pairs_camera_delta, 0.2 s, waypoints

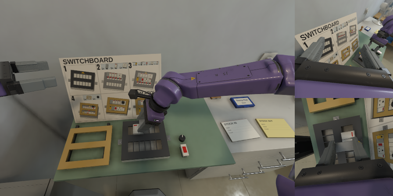R -23 101 504, -44 62 65, -9 -75 66, 44. L -303 -75 388, 75 -26 61, 63 57 -53, 94. Base. Camera 554, 0 -66 -76

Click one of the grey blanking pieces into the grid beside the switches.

R: position x=-50 y=+5 z=+17 rotation rx=+0.2 ry=-0.4 rz=+0.5 grip=-10 | L: position x=+0 y=+0 z=+0 rotation rx=+0.0 ry=+0.1 rz=+0.0 | base forward=+0 left=+0 turn_left=+0.0
